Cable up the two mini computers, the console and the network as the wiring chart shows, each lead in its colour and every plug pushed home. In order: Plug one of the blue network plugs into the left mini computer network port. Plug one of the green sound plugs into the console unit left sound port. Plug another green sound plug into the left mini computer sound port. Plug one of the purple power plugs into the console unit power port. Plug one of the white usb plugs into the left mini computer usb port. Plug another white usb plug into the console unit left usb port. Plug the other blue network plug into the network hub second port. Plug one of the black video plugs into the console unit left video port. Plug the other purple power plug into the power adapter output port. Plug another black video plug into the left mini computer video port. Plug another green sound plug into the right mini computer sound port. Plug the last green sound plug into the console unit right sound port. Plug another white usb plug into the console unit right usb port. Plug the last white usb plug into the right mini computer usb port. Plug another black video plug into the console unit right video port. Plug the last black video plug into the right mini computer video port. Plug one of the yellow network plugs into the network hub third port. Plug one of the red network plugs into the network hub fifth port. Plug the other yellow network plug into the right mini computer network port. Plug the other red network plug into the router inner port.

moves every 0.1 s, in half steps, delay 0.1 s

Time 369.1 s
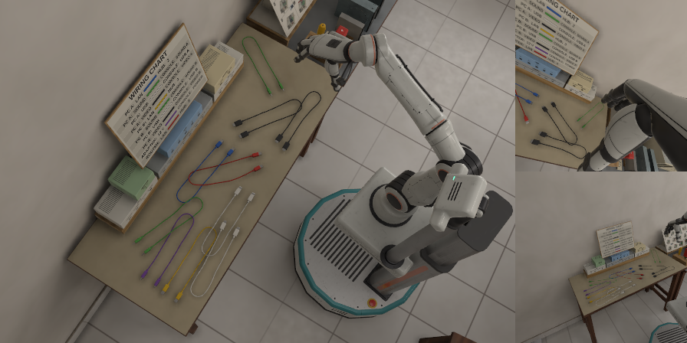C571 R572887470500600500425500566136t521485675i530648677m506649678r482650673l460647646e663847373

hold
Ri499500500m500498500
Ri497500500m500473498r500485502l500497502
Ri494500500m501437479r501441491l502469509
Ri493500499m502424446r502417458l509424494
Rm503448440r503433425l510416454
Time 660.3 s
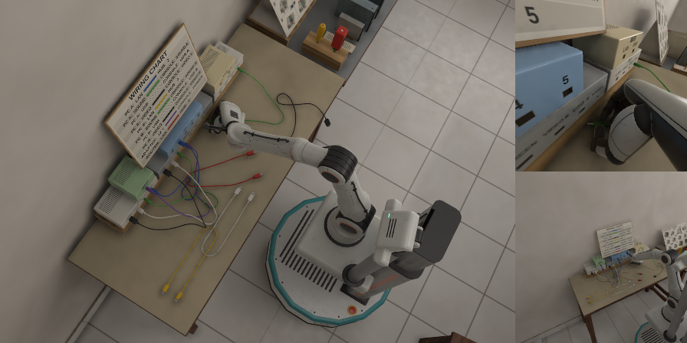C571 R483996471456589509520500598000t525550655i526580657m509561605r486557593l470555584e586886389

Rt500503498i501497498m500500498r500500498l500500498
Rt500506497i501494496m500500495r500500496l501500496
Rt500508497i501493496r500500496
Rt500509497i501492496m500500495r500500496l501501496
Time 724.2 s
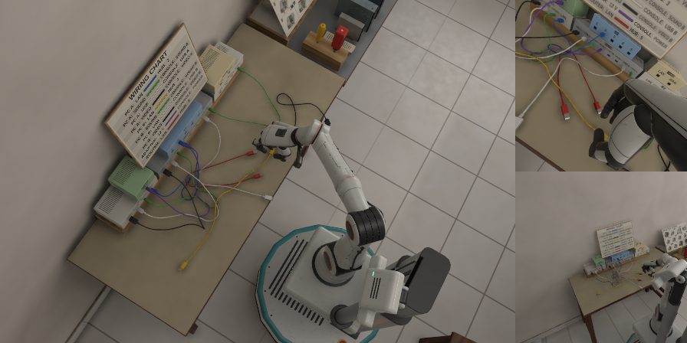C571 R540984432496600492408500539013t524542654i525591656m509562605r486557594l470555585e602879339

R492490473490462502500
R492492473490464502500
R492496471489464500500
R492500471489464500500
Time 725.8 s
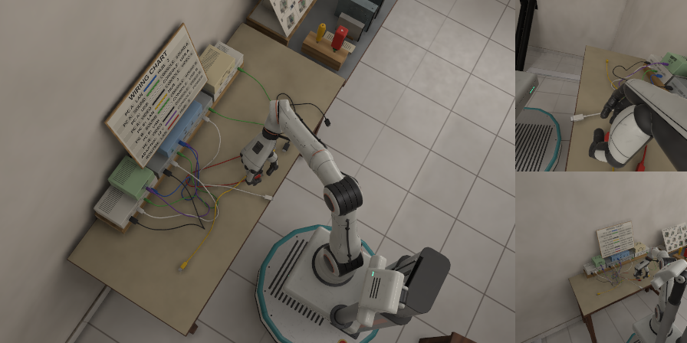C571 R534982407522594475424501435013t524542654i525591656m509562605r486557594l470555585e588886363

R491506469493464493500
R492506468493464493500
R493508469494464492500
R492512471494464492500
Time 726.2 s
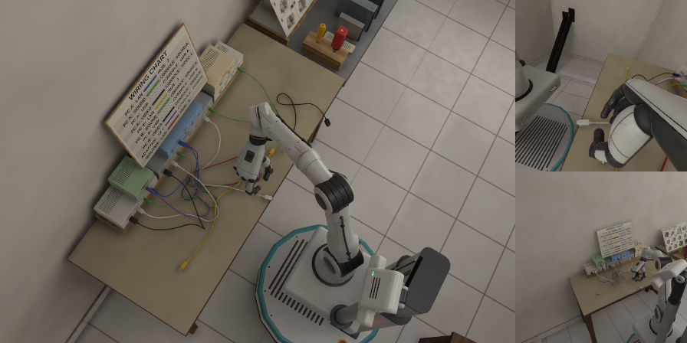C571 R533983401533592479445500417013t524542654i525591656m509562605r486557594l470555585e581888366

R492520473494470492500
R495526479496476493500
R498518487
hold
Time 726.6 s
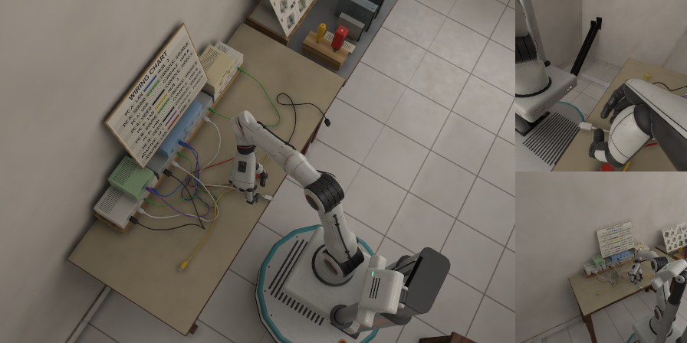C571 R532987396542589484465500406013t524542654i525591656m509562605r486557594l470555585e574891367

R503498500500500500500
hold
hold
R522514488500498500500
R540530477500494500500
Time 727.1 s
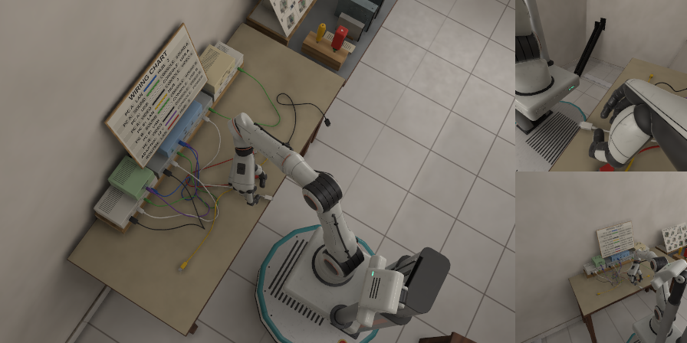C571 R532988396543589485467500406013t524542654i525591656m509562605r486557594l470555585e574892367

R536540479
R518538490
R508524497500498500500
hold
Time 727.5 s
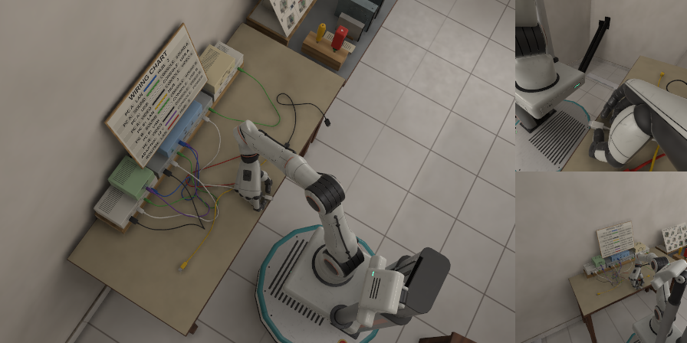C571 R538995392544589486469500405013t525542654i525591656m509562605r486557594l470555585e575891366

R501502499
hold
Rt499502501i500498501
Rt499504501i500496501
Ri500495500
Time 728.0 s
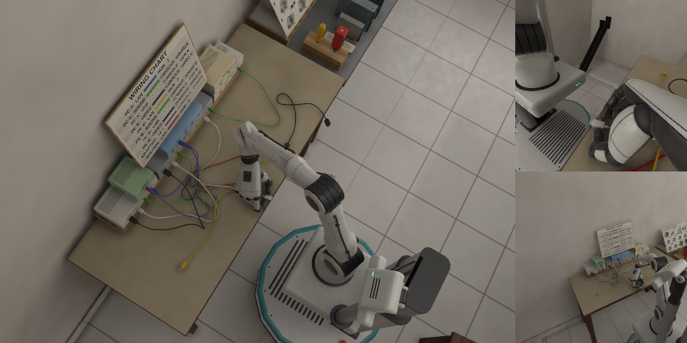C571 R538996392544589487470500405013t525542654i525591656m509562605r486557594l470555585e575891366

R503504500t499504500i500495500
Ri500495500
R501504499499500501500i500495500
Rt499503500i500495500
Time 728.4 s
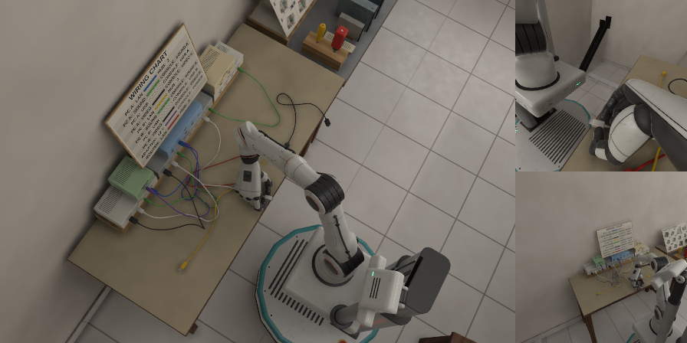C571 R538996392544589487470500405006t525546655i525585657m509562605r486557594l470555585e575891366

Rt499504500i501495500
Ri500498500
Rt499502499i500498499m500500499r500500499l500500499
Rt500505498i501495497m500500496r500500496l500500497
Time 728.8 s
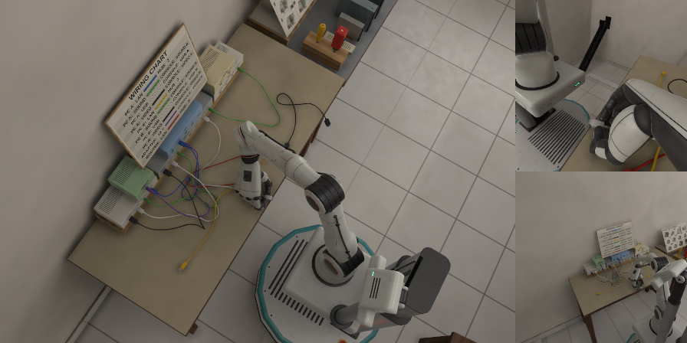C571 R538996392543589486470500405003t525547655i526581657m509562605r486557594l470555585e575891366

Rt500508496i502492495m500500495l501500496
Rm500500495r500500496l501501496
Rt500509497i501492497m500500495r500500496l501501496
R503500497m500500496r500500496l501501496
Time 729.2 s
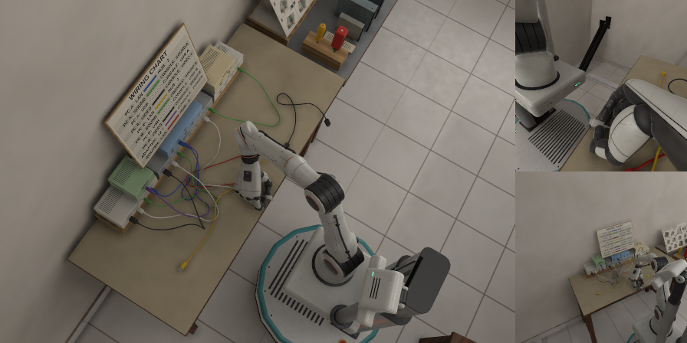C571 R538996392543589486470500405002t526548653i526580656m509562599r486557589l470556580e575891366

Rm500500496r499501496l501501497
Rm500500496r499501496l500501497
Rm500500496r500501496l500501497
Rm500500496l500501497
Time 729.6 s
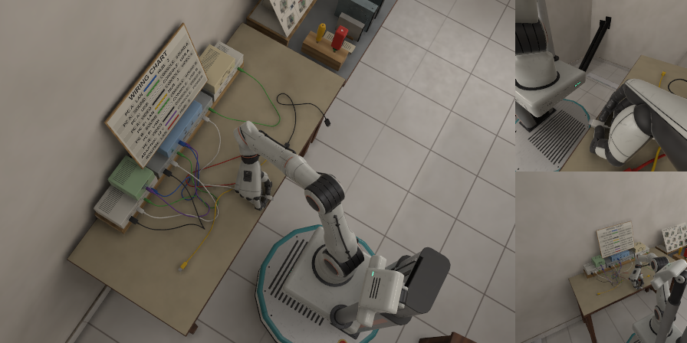C571 R538996392543589486470500405002t525548654i526580656m509562594r486558583l470557576e575891366

Rm500501497r500502498l500501498
hold
R501498499t501510496i502491495m500502499r499502499l500501499
R501478499500502500500t501514494i503487493m500501499r499502499
R503452503500504500500t501512495i502489494r499502498
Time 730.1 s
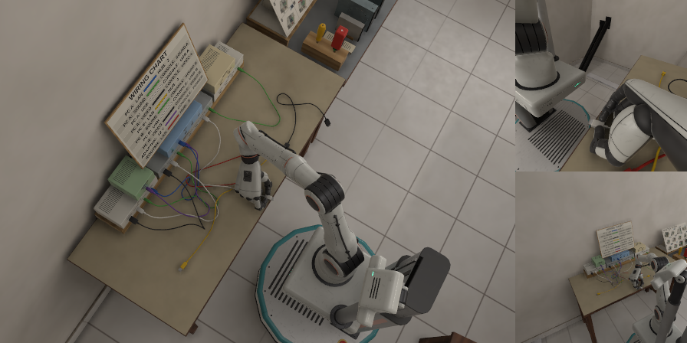C571 R538996392543589486470500405002t525548654i526580656m509563590r486559581l469559573e575891366

R502422513500512500500t500508497i501492496m500500499l500501499
R502404521499520499500t500509497
R505396530499526499500t501510496i502490495
R508400535500530500500t501512495i502488494
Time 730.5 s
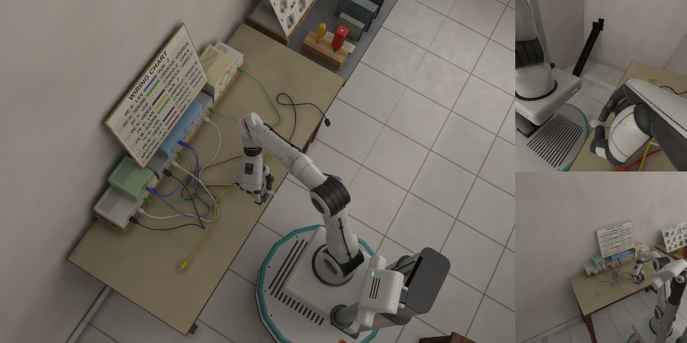C571 R538981395541589483462500408002t525549654i526580657m509564589r485561579l468560572e580888363

R511412544500534500500t501513494i502487492l501499500
R516426550500538500500t502514494i503486492
R520438555501538501500
R522444556503538503500
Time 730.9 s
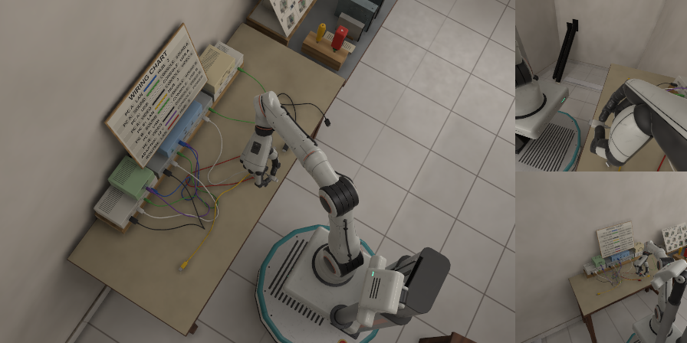C571 R539962403535590473440499420002t525549654i526580657m509564589r485561579l469559572e586886363

R522448553504538504500
R522448553504538504500
R522448553504538504500
R520448555506536503500
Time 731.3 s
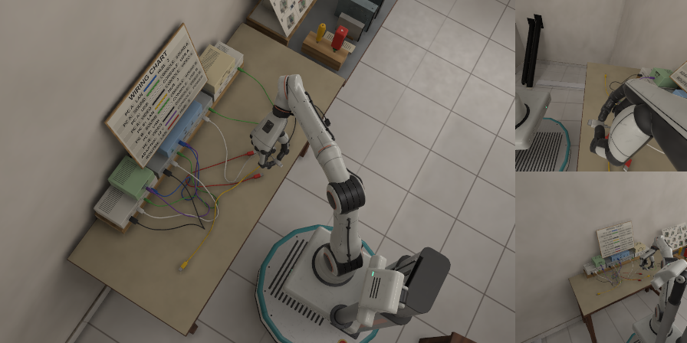C571 R543951415523591467420499440002t525549654i528580657m509564589r485561579l469559572e591886364

R520448555506536503500
R520452552506538503500
R520458552504538501500
R519466550504538501500
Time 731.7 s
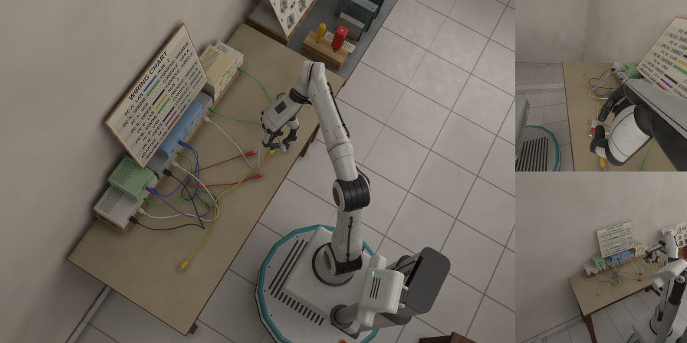C571 R546940427512593465406498465002t525549654i528580657m509564589r485561579l469559572e595886366

R517480549507538501500
R517488546507538501500
R517494546504538501500
R514498546504538501500
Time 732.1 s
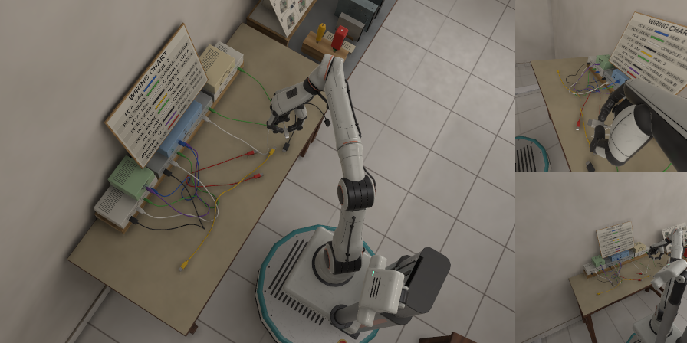C571 R549935438501594465400499493002t525549654i528580657m509564589r485561579l469559572e599885366

R513500545506538500500
R514500543506540500500
R514500543506538500500
R514500546506538500500
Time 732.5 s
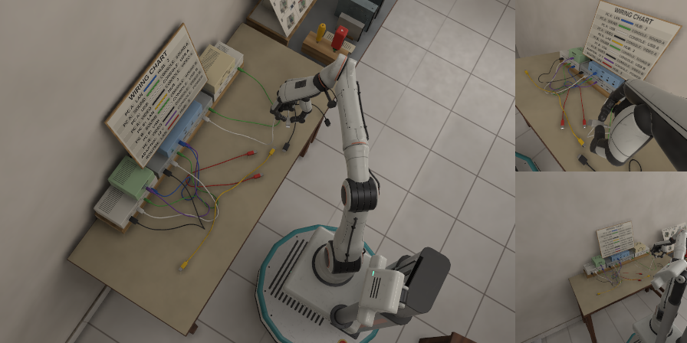C571 R552935448492594468402499521002t525549654i528580657m509564589r485561579l469559572e601884364

R513500545506538500500
R514498543506540500500
R513498545506540500500
R513500545506540500500
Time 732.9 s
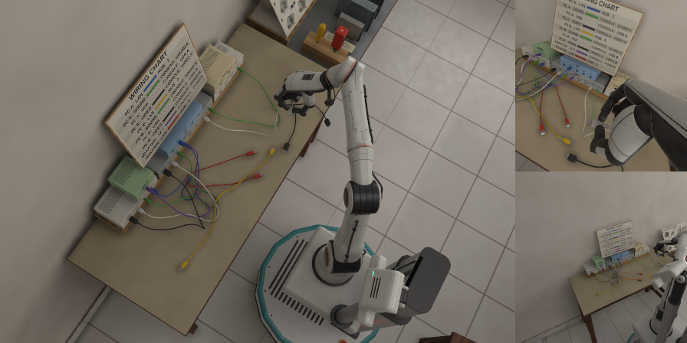C571 R554935459484595473412499548002t525549654i528580657m509564589r485561579l469559572e603883361

R513500545506538500500
R514500543506540500500t503513494i501486492
R513502545504540498500
R511500544506538497500
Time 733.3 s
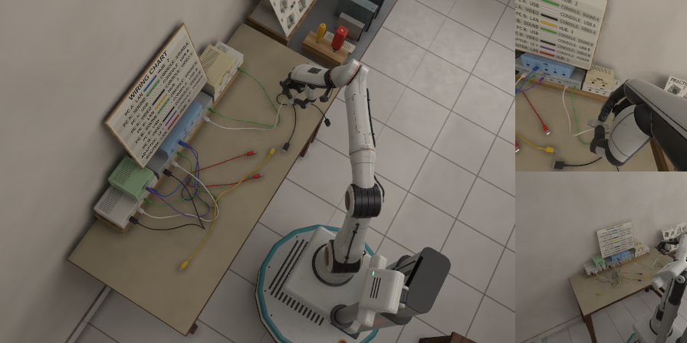C571 R557935469477595480430498571002t525549654i527580657m509564589r485561579l469559572e603883359

R511500544506540497500
R508502541504540498500
R501508540503540500500
R494516538503538500500
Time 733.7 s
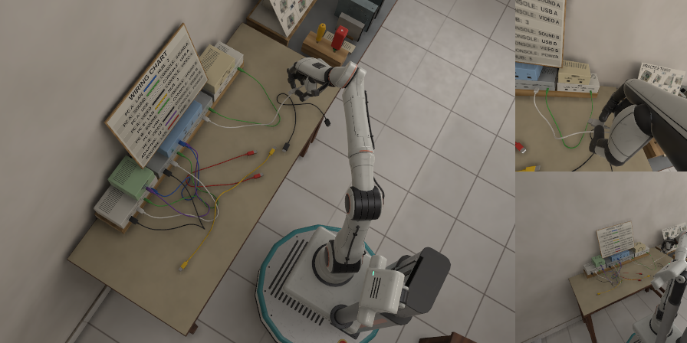C571 R559936479474596488453498588002t527549654i526580656m509564589r485561579l469559572e603882357

R484526532503538500500
R471536525502540504500
R461544521503540506500
R458552518503538506500
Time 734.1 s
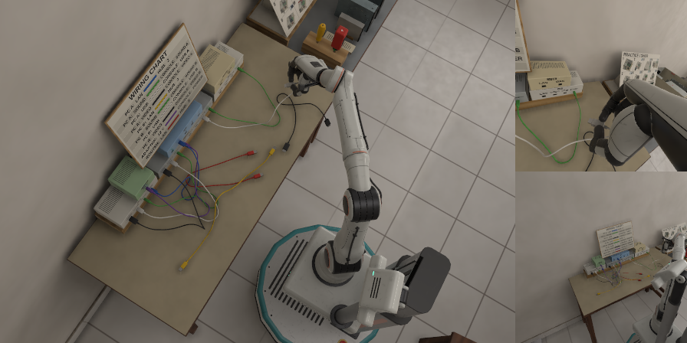C571 R555941487470595496480498598002t527549654i526580656m509564589r485561579l469559572e601882356

R457552517502538507500
R455552518502538507500
R454550517504538507500
R455550516504536507500
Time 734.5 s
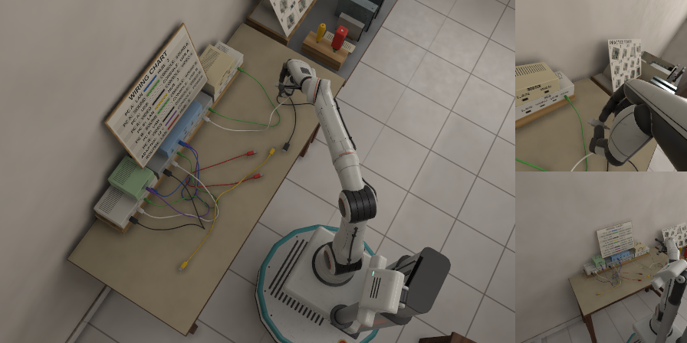C571 R546952492465594505508498600002t527549654i526580656m509564589r485561579l469559572e598882356

R458548515503534506500
R461546515503532506500
R458548515506534505500
R454550517506536505500
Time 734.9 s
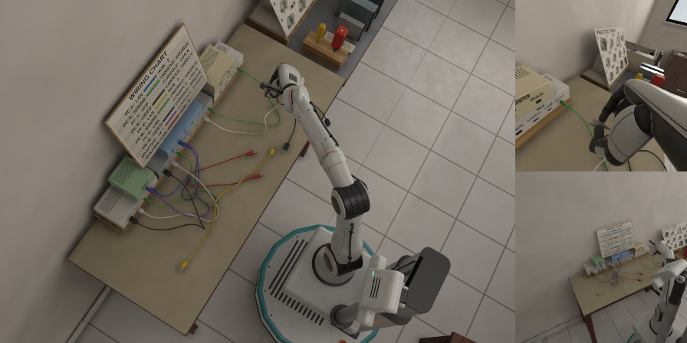C571 R537963496463592516534497594002t527549654i526580656m509564589r485561579l469559572e593884360

R447552522506534505500
R437556529504530504500
R435556532503522503500
R443544532
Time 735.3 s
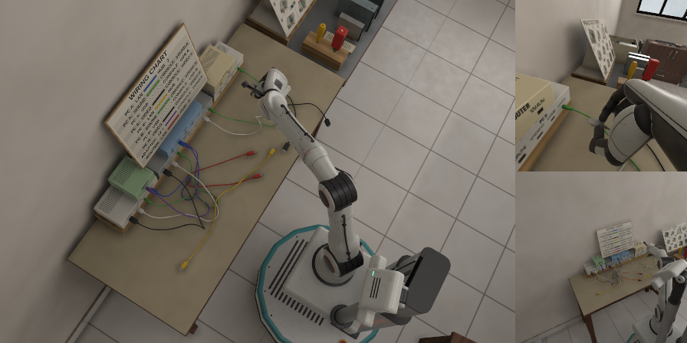C571 R525974502465589528556497583002t527549654i526580656m509564589r485561579l469559572e583889369

R463524522503504500500
R482508508
Rt500513494i502488493
R503498497t500508497i502492496
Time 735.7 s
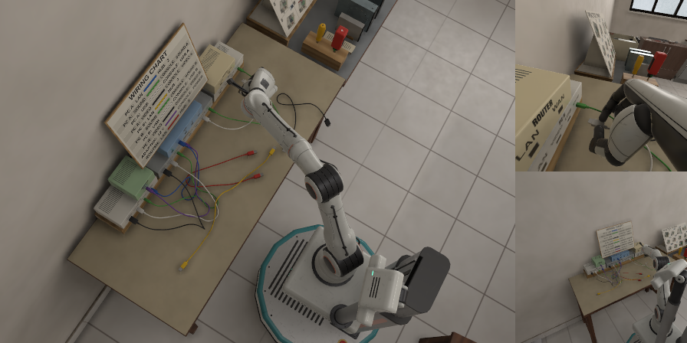C571 R516981507466589530560496580002t527549654i526580656m509564589r485561579l469559572e576895376

Rt500505498i501494497
hold
hold
hold
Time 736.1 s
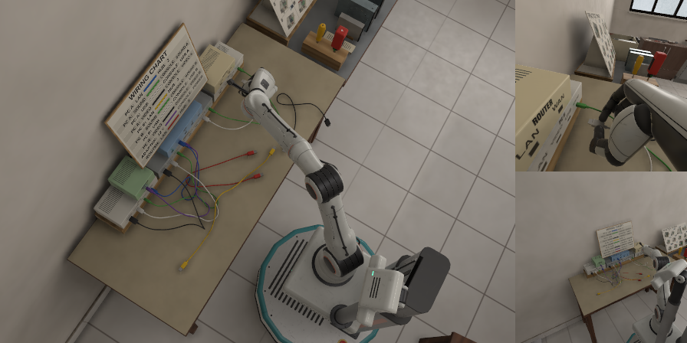C571 R516981507466589531560496580003t526548654i526580657m509564589r485561579l469559572e576895376

hold
hold
hold
hold
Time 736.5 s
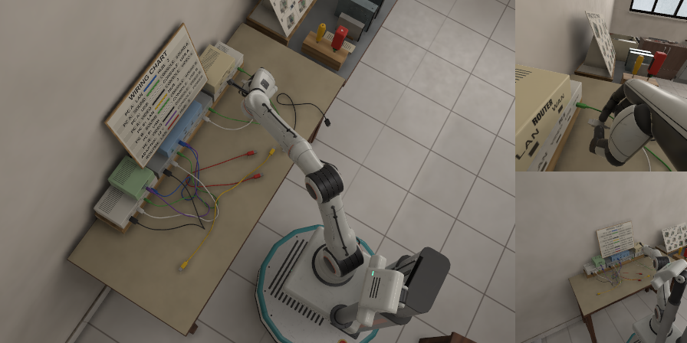C571 R516981507466589530560496580003t526548655i526580657m509564589r485561579l469559572e576895376

hold
hold
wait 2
R489496503500496500500
R478494509499492499500
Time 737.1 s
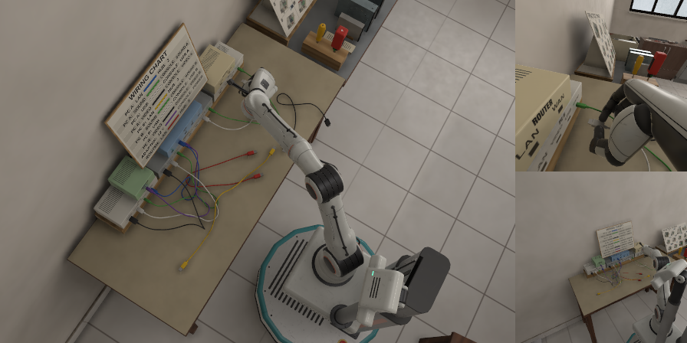C571 R516981507466589530560496580003t526548655i526580657m509564589r485561579l469559572e576895376

R472496512497492497500
R472496512499494499500
R475496512
R479496511500498500500
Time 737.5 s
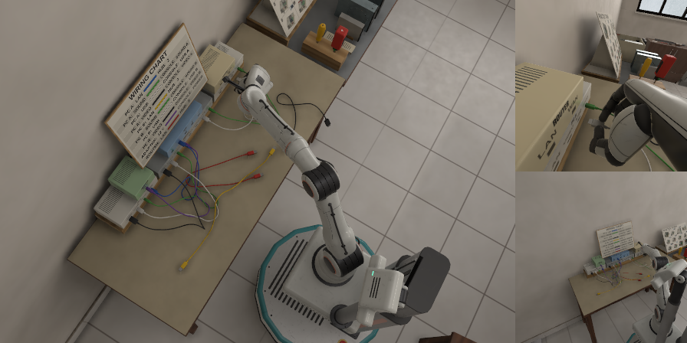C571 R511981510466590527556496583003t526548655i526580657m509564589r485561579l469559572e574898379

R486498506
R493496502t499507497i501493497
R497496500
hold
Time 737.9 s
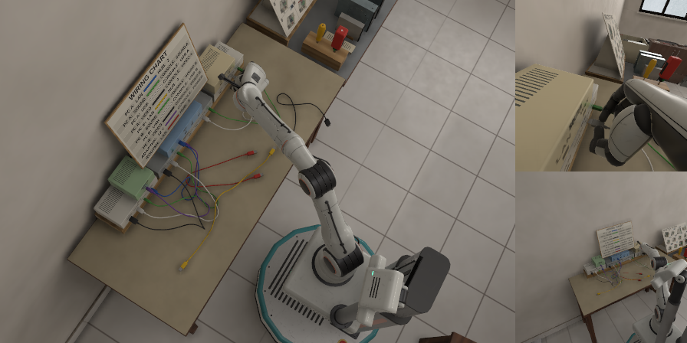C571 R507981511466590527555496583002t526548654i526580657m509564589r485561579l469559572e572901381

hold
hold
hold
R501496499
R500496500
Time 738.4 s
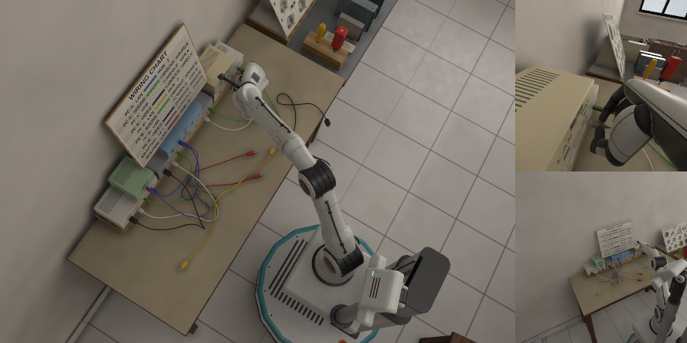C571 R507981512466590527555496583002t525549654i526580657m509564589r485561579l469559572e572901381

R497496500
R496498502
R493496502
R496496502
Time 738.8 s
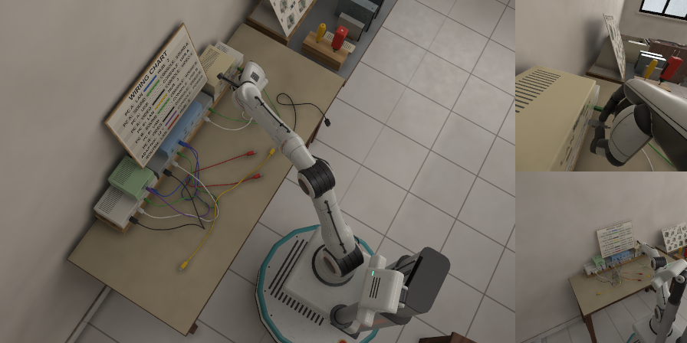C571 R506980512466590527555496583002t525549654i526580657m509564589r485561579l469559572e571901382

R497498500t501508497i502492496
R497498500t501509496i502490495
Rt502511496i502489494
Rt502512495i502487493
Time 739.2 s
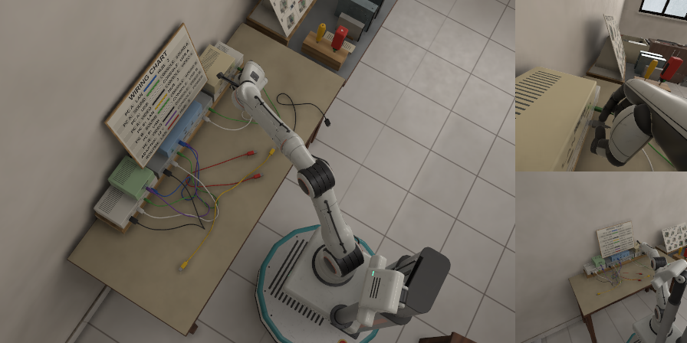C571 R506980513466590527555496583002t524549654i526580657m509564589r485561579l469559572e571902382

Rt503514495i503486493
Rt503515494i503485492
Rt503518492i504482490m500500501r500500501l501500501
R490500502500502500500t504527485i505474482
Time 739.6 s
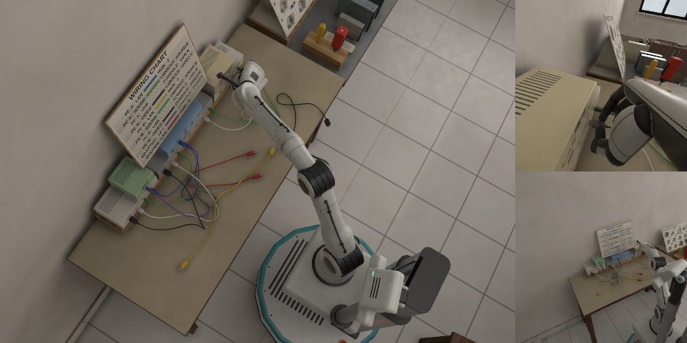C571 R506980513466590527555496583002t524549654i526581657m509564589r485561579l469559572e571902382

R483500503503506500500t504529484i505471480
R483500503504510501500t506529484r500500499
R484502502506514500500
R484502502506514497500i506470479
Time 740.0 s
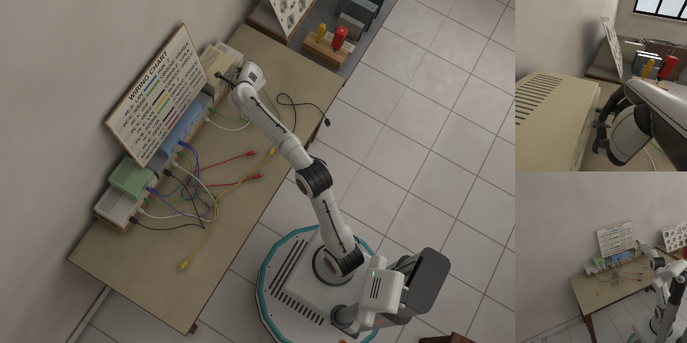C571 R505980513467589531560495580001t521550654i526581657m509564589r486561580l469559573e569903382

R483502503506512497500t507529483
R486502503504510498500
R487500505504508498500
R486500506504506498500
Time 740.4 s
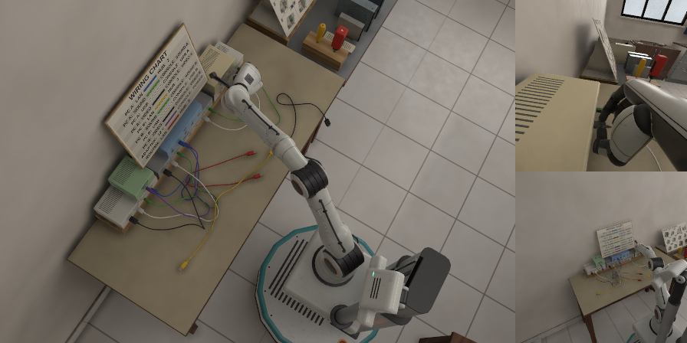C571 R504980514471588537567491574001t520550654i526581658m509564589r486561580l469559573e566905383

R486502506
R487502505501502499500
R487502505501502499500
hold
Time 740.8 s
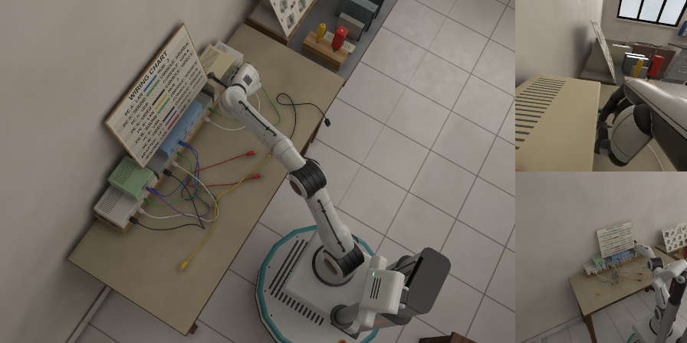C571 R503980514472588539569490572000t518551653i526581658m509564589r486561580l469559573e564906383

R489502506
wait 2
R499502499t505515494i503483491
R497502500t501500500i500499500
Rt500499500i500501500
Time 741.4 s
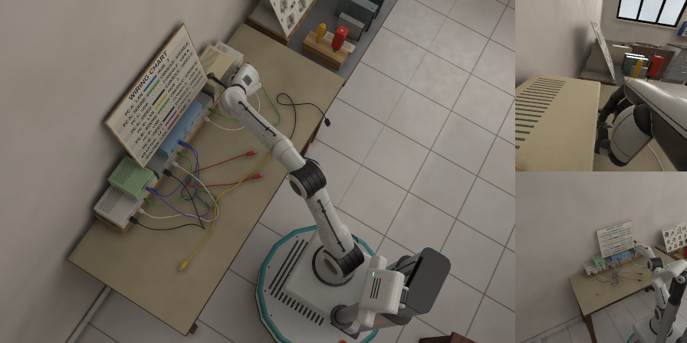C571 R503980514472588540569489572000t519551654i526581658m509564589r486561580l469559573e565906383

R496502499t500498500i500502500
R501502496t500497500i500502500
R510498490t500497500i500502500
R523480481500496500500t502494500i499507498m500499506r500499502l501498503
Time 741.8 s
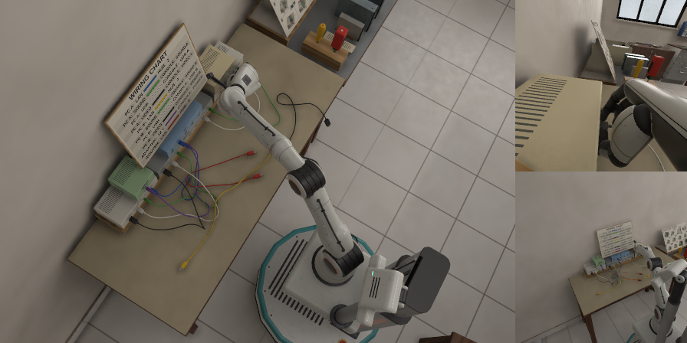C571 R503980514473588539569489572004t518549653i526584658m509564589r486561580l469559573e564906383

R537462472500490500500t504496501i499507498m500499508r500497509l501497505
R547462465499478501500t504498501i499504498m500500508r500499507l501498508
R548480460497468500500t504499501i500501500m500500508r500499504l500499506
R548492457497464500500t502496500i500502500m500499507r500500503l500499505
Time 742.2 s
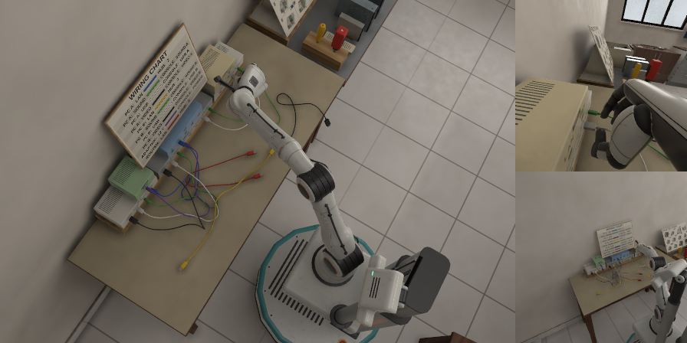C571 R509975509469588537563490577012t522544654i525591656m509563597r486558587l470556578e572897376

R544498456497462500500m500500503r500500503l501499503
R541500459496462502500m500500502r500500503l501500502
R541500462496464502500m500500502r500500503l501500502
R536498468497470500500
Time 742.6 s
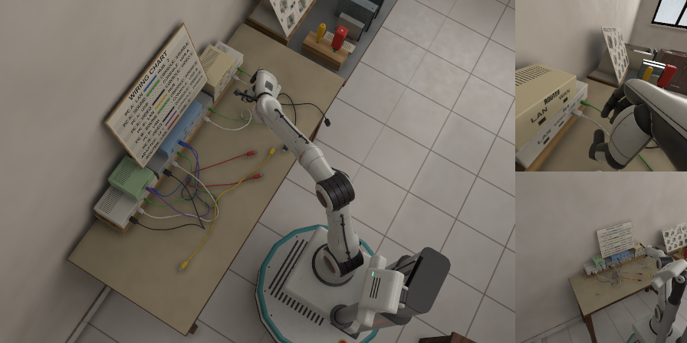C571 R518975499461588525539491592016t524540654i525593656m509563603r486558590l470555583e584888367

R529498472497474500500r500499502
R523498475497476500500
R522498479499480501500r500499501
R521498481499482501500
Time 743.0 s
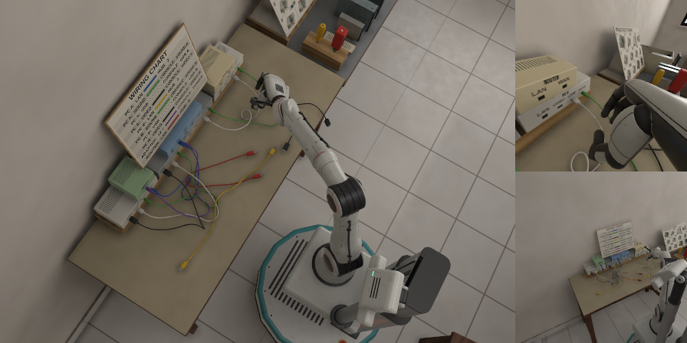C571 R525975492457589515519492598017t524540654i525593656m509562605r486557593l470555585e591884361

R519498480499480501500
R519496480497480500500
R523498478497480500500
R525498474497476500500
